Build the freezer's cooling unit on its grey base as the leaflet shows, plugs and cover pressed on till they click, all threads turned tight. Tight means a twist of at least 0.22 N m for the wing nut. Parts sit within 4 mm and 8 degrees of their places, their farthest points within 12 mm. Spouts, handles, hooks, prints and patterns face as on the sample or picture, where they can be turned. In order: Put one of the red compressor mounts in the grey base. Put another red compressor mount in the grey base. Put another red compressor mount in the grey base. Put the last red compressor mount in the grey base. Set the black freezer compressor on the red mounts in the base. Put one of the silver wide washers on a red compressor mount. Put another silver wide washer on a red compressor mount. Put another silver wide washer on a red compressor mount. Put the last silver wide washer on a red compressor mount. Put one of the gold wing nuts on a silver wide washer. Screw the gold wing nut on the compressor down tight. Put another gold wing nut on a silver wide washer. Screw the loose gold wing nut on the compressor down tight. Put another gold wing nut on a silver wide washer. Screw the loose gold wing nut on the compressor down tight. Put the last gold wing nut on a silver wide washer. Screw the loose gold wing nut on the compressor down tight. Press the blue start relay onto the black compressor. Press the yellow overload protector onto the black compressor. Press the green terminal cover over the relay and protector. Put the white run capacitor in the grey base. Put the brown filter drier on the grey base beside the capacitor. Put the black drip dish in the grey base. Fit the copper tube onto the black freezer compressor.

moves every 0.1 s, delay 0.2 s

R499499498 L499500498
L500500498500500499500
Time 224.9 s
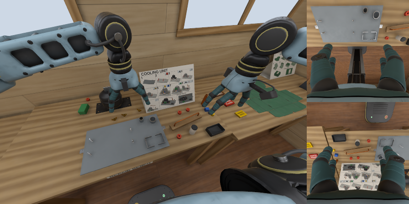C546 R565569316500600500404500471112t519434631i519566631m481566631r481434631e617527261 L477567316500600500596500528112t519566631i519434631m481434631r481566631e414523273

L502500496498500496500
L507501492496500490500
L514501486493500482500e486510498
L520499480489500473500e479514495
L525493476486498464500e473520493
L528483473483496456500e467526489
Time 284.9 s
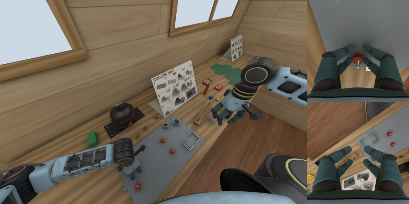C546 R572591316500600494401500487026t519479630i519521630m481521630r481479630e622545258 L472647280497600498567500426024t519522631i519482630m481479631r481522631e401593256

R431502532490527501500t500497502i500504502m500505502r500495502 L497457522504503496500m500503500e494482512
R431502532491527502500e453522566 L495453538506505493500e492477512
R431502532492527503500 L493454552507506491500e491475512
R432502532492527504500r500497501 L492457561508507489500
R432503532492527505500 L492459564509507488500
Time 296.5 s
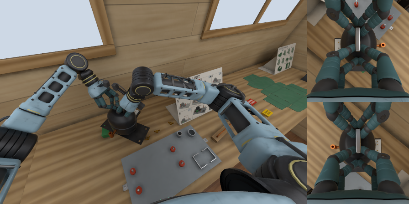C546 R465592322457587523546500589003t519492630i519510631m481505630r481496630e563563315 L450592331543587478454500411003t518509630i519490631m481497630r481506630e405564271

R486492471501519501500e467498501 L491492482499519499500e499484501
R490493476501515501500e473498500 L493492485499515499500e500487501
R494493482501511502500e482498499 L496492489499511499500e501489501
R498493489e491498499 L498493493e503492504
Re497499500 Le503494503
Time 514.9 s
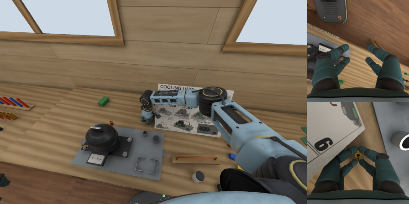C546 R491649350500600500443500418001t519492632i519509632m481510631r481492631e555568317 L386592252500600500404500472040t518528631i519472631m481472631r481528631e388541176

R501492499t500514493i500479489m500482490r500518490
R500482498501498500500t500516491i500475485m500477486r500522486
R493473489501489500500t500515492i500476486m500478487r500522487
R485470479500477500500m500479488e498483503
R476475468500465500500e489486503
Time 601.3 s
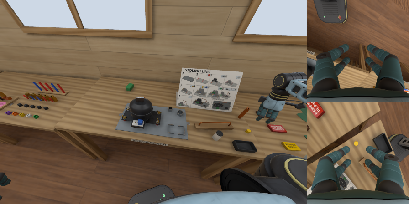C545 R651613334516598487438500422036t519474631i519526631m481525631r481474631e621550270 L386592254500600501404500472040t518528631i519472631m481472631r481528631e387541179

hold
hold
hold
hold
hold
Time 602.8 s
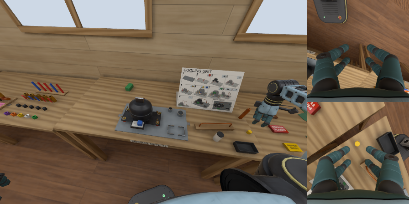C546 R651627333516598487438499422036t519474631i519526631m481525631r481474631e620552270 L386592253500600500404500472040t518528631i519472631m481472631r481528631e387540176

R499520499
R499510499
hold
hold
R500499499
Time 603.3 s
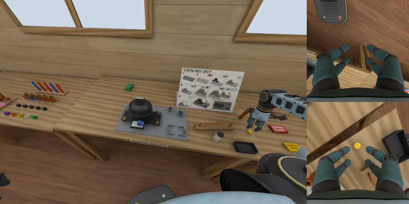C546 R651636333516598487438500422036t519474631i519526631m481525631r481474631e619553273 L386592253500600500404500472040t518528631i519472631m481472631r481528631e387540176

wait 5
R500508499
R500517500
R500526500500500499500
R500529500
R500526499
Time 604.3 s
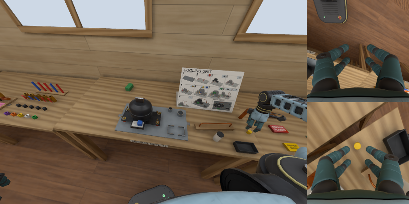C546 R651638333516598487438500422036t519474631i519526631m481525631r481474631e619554274 L386592253500600500404500472040t518528631i519472631m481472631r481528631e387540176

R499520499t500506500i500494500m500494500r500506500
R499511499t500512500i500488500m500488500r500512500
R499506499t500512500i500488500m500488500
R500502499t500503499i500495499m500496499r500504499
R500501499t500510496i500483494m500485494r500515494
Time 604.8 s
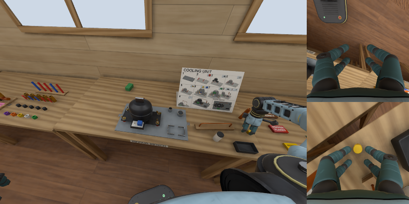C546 R651649333517598487438500422026t519480631i519522631m481521631r481479631e617558278 L386592253500600500404500472040t518528631i519472631m481472631r481528631e387540176

Rt500519490i500470484m500473485r500527485
Rt500525487i500464477m500468479r500533479
Rt500523488i500465478m500477484r500524484
Rt500524488i500463477m500476484r500524484
hold
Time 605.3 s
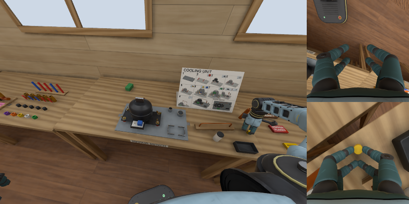C546 R651649334517598487438500422015t519485630i519516630m481505626r481495626e617558279 L386592253500600500404500472040t518528631i519472631m481472631r481528631e387540176

R500498499
R500492499
R499482499
R492466499500498500500
R481454499500496500500
R461455499500493500500
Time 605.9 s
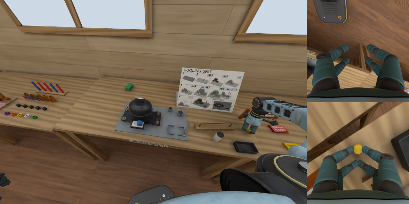C546 R651647333517598487438500422015t519485630i519516630m481505626r481495626e617557277 L386592253500600500404500472040t518528631i519472631m481472631r481528631e387540176

R442464499500490500500
R429474500500487500500
R423481500500486501500
R421485500499486501500
R420488499499486501500
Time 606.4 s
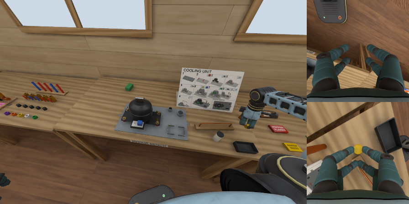C546 R634631334519598490447501415015t519485630i519516630m481505626r481495626e621550268 L386592253500600500404500472040t518528631i519472631m481472631r481528631e387540176

R420488499499486501500
R420488499499486501500
R421488499500486501500
R421489499500485501500
R421488499500485501500
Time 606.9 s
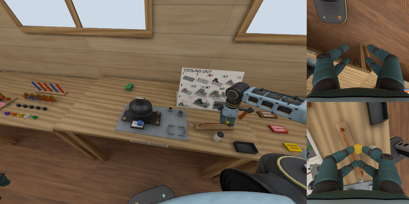C546 R601625334521598493465501406015t519485630i519516630m481505626r481495626e620551271 L386592253500600500404500472040t518528631i519472631m481472631r481528631e387540176

R420488500499485501500e479515543
R421488500499486501500e472514547
R421488500500486500500e467510549
R422488499500486500500e460512549
R422487499500486500500e454511548
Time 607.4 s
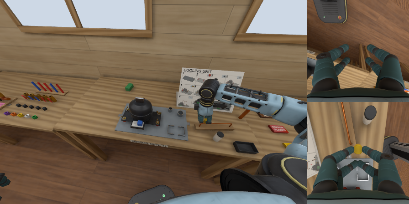C546 R563620334521598498488500401015t519485630i519516630m481505626r481495626e610558291 L386592253500600500404500472040t518528631i519472631m481472631r481528631e387540176

R422488499500486501500e449510545
R422488499500485501500e443507542
R422488499500485501500e438504538
R422488499500485501500e436497533
R422488499500486501500e432490528
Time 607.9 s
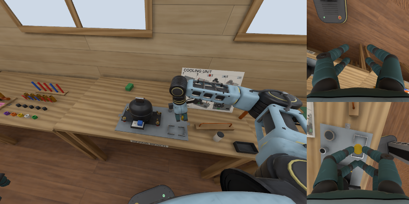C546 R533615334522598502507500400015t519485630i519516630m481505626r481495626e593561307 L386592253500600500404500472040t518528631i519472631m481472631r481528631e388540176

R422488499500486501500e431489521
R423488499500486501500e429483515
R423490499501486501500e427483508
R423494500501486501500e425485501
R425500500501486502500 Le499501501
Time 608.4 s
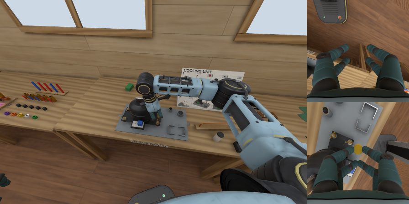C546 R497610334521598506530499405015t519485630i519516630m481505626r481495626e558557319 L386592253500600500404500472040t518528631i519472631m481472631r481528631e388540176

R436517500501488502500
R451533500501490502500
R472545500
R489545501
R499537501
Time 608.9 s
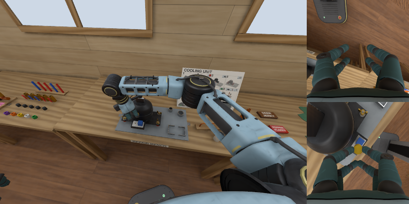C546 R470614334520598510546500411015t519485630i519516630m481505626r481495626e535556316 L387592253500600500404500472040t518528631i519472631m481472631r481528631e389540176

R502526501
R502514500
hold
hold
hold
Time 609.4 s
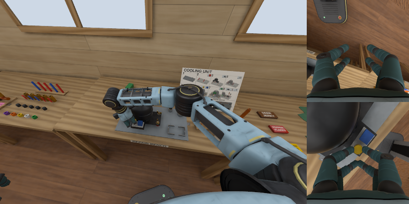C546 R467628334519598511548500412015t519485630i519516630m481505626r481495626e531563314 L387592253500600500404500472040t518528631i519472631m481472631r481528631e388540176

hold
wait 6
R503499500
hold
hold
hold
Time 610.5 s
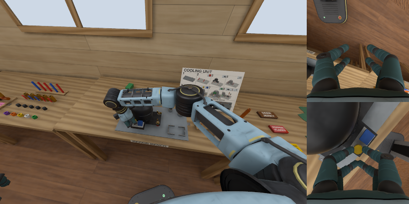C546 R467628335518598511548501412015t519485630i519516630m481505626r481495626e532563314 L387592253500600500404500472040t518528631i519472631m481472631r481528631e388540176

hold
R501500499
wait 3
R500500498
hold
R500501499t500523489i500463476
R500502499
R501502499
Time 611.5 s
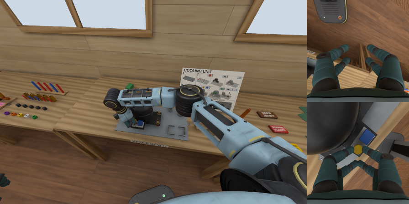C546 R467628334518598511548501412015t519485630i519516630m481505626r481495626e531563314 L387592253500600500404500472040t518528631i519472631m481472631r481528631e388540176

R501503499
R501504499
R501506499
R501506499
R502506499
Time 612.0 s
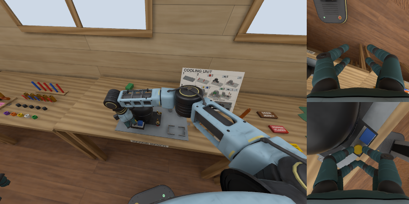C546 R467630334518598511548501412015t519485630i519516630m481505626r481495626e531564314 L387592253500600500404500472040t518528631i519472631m481472631r481528631e388540176

R502506499
R501507499
R501509499499500500500
R501511499
R501513499
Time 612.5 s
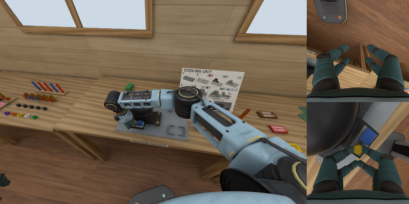C546 R466632335519598511548501412015t519485630i519516630m481505626r481495626e530565314 L387592253500600500404500472040t518528631i519472631m481472631r481528631e388540176

R501500500500500500500t500524487i500464478
hold
R501500500499500501500
hold
R501501499
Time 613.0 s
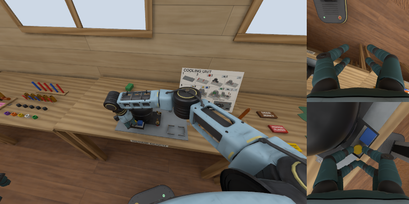C546 R466632335520597511548501412015t519485630i519516630m481505626r481495626e529565313 L386592253500600500404500472040t518528631i519472631m481472631r481528631e388541177

hold
Rt500521491i500468482m500480487r500521487 Lt500504500i500496500m500496500r500504500
R501501498t500509497i500486495m500491496r500509496 L501502505500497500500t500516500i500484500m500484500r500516500
R501500498t500499500i500501500m500501500r500499500 L501505512500494500500t500526500i500473500m500474500r500527500
R501500499t500498500i500503500m500503500r500497500 L500511527500486500500i500477500m500477500
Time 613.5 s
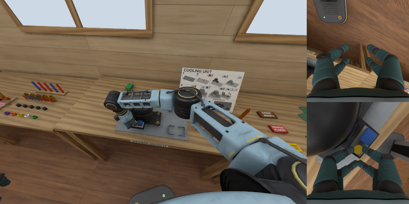C546 R466632335519598511548500412015t519485629i519516630m481505626r481495626e530565313 L386592253500600500404500472041t518529631i519472631m481471631r481528631e388540176

R501499499t500497500i500504500m500503500r500497500 L499517542500479500500
R501492499 L499522555500472500500
R501483499i500501500 L499525563500468501500
R503465499m500505501r500496501 L500527567500466501500
R506448499500502501500i500501500m500509502r500492502 L500527568501466501500
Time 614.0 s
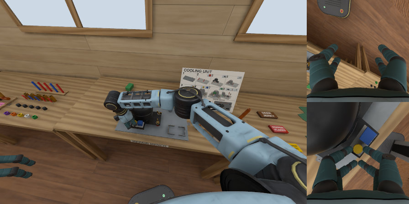C546 R466631334519598511548500412023t519481630i519520631m481508627r481491627e531565313 L386597265501600500413500451092t518554631i519446631m481446631r481554631e380544189

R523442495499509501500t500499501m500510503r500491503 L500528568501465501500
R544447491499518502500t499498501m500508503r500492503e544479514 L500528568501465501500e501531568
R563460488498527503500m500506502r500494502e562486513 L500528568501465501500e507526567
R574471486498532503500e572483509 L500526569501466502500
R579480485498534503500r500497501e578485501 L500525567501467502500
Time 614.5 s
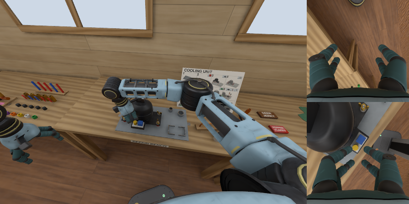C546 R475611332517598508537501407025t519479631i519521631m481518630r481482630e545556318 L385610297501600499452500412093t518555631i519445631m481445631r481555631e375561224

R581485483498535503500 L499525563501468502500
R581488482498536503500 L499522554502472502500
R581489482499536503500 L499518545502476502500
R581489482499536503500 L499512533502483502500
R581489482500536503500 L500508522501488501500
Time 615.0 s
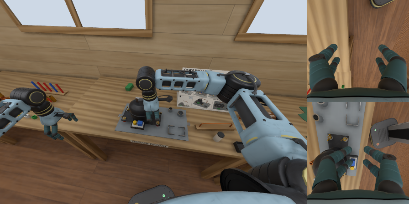C546 R504603326513599500493501400026t518479631i519521631m481521631r481479631e573552316 L384620321501600498493499400093t518555631i519445631m481445631r481555631e381567245

R581490482500536503500 L500504511
R581490481501535502500 L500501504501497501500
R580490481501535502500
R580490481501535502500
R578490482502535502500
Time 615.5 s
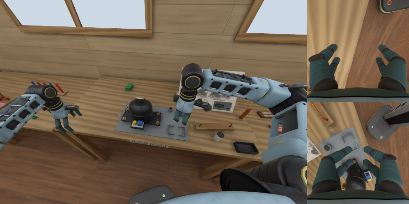C546 R537599320505600496444500417026t518479631i519521631m481521631r481479631e606552296 L384624331501600499510499400093t518555631i519445631m481445631r481555631e387569254

R576490483502534502500
R568491485502531501500
R558492486502526500500e508501439
R543494490502519499500
R529496493501513499500
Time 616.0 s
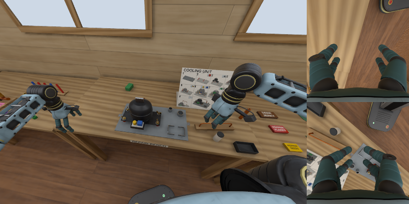C546 R569595313499600498411498453026t518479631i519521631m481521631r481479631e623550260 L383624332500600500510500401093t518555631i519445631m481445631r481555631e386569255

R516498496
R507499497500504500500
hold
hold
hold
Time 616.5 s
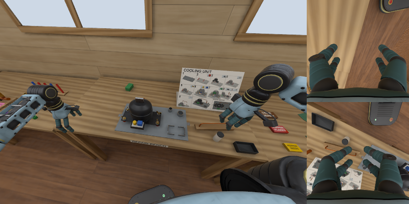C546 R582593311499600500404499471026t518479631i519521631m481521631r481479631e623551247 L383624332500600500510500401093t518555631i519445631m481445631r481555631e387569255

R500499499
hold
L499500499
R499499499
L499500499
L499500499
R499500499
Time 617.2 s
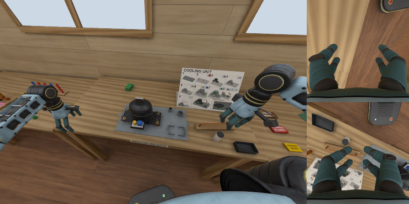C546 R582593310499600500404499472026t518479631i519521631m481521631r481479631e623551247 L383624332500600500510500401093t518555631i519445631m481445631r481555631e387569255

hold
hold
B501500499
B507500495
B515499488
R500500501 B525498480
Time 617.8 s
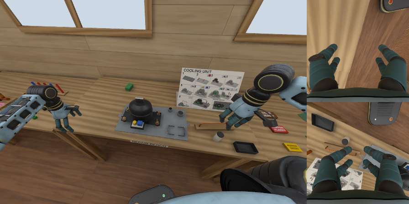C546 R581593311499600500404499472026t518479631i519521631m481521631r481479631e623551248 L383624332500600500510500401093t518555631i519445631m481445631r481555631e387569256

B534497473
B542496467
B548495462
B552494458
B556494454
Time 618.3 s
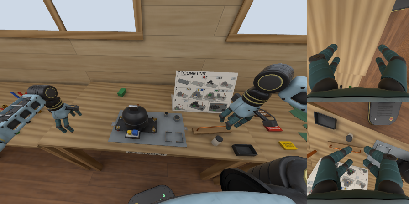C546 R581593311499600500404499472026t518479631i519521631m481521631r481479631e624551247 L383624332500600500510500401093t518555631i519445631m481445631r481555631e387569252

B558494452
B560494452
B559494453
B556494455
B552494458
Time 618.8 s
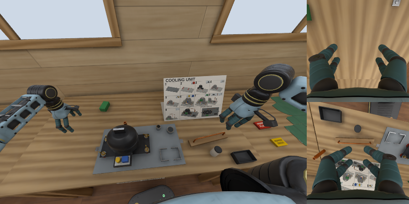C546 R582593311499600500404499472026t518479631i519521631m481521631r481479631e624551247 L383625332500600500510500401093t518555631i519445631m481445631r481555631e387569255

B547495462
B541496467
B533497473
B525498480
B516499487
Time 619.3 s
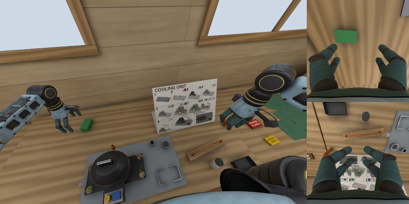C546 R582593310499600500404499472026t518479631i519521631m481521631r481479631e623551246 L383624331500600500510500401093t518555631i519445631m481445631r481555631e387569254

hold
hold
hold
L502507496 B501500499
L503517497
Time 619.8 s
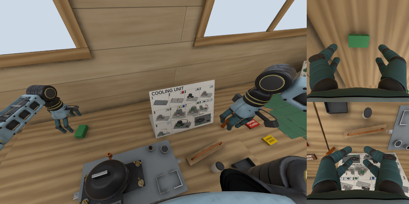C546 R582593310499600500404499472026t518479631i519521631m481521631r481479631e623551246 L383624331500600500510500401093t518555631i519445631m481445631r481555631e386569254

L503522497
L501519497
L500511496
hold
hold
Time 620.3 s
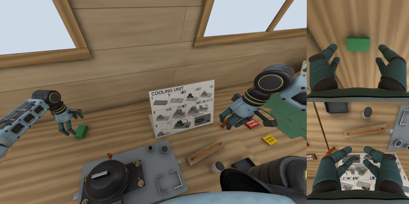C546 R582593310499600500404499472026t518479631i519521631m481521631r481479631e623551247 L384631330500600500510500401093t518555631i519445631m481445631r481555631e387571253

hold
hold
hold
hold
hold
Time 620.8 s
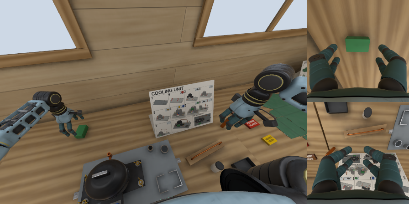C546 R582593311499600500404499472026t518479631i519521631m481521631r481479631e623551247 L384632330500600500510500401093t518555631i519445631m481445631r481555631e387572254

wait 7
L500500498
hold
hold
hold
hold
L500499499
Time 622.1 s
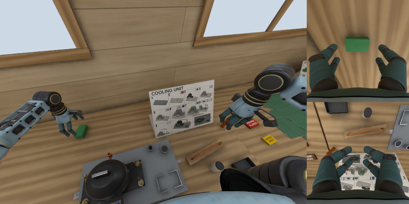C546 R582593311499600500404499472026t518479631i519521631m481521631r481479631e623551247 L384632330500600500510500401093t518555631i519445631m481445631r481555631e387572254

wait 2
L500505499
L500513499501501500500
L500522499
L500527499
L499527500
L500524499
L500519499
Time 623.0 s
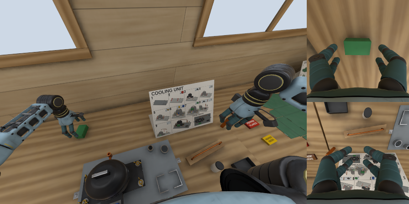C546 R582593311499600500404499472026t518479631i519521631m481521631r481479631e623551247 L384639330500600500509500400093t518555631i519445631m481445631r481555631e388575254

L500513499t500493500i500506500m500506500r500494500
L500508499t500487500i500512500m500512500r500488500
L500504499500501500500t500488500m500512500r500488500
L500502499t500495500i500504500m500505500r500495500
L500502499t500500501i500499500m500499500r500495500
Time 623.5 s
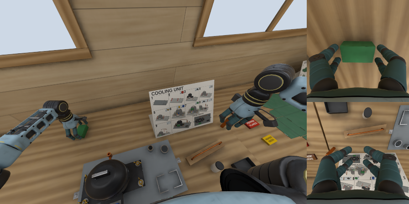C546 R582593311499600500404499472026t518479631i519521631m481521631r481479631e623551247 L384646331500600500509500400083t518548631i519450631m481450631r481550631e390577255

Lt500491500i500513500m500513500r500488500
Lt500481499i500527498m500527498r500475498
Lt500475496i500538493m500538493r500465494
hold
hold
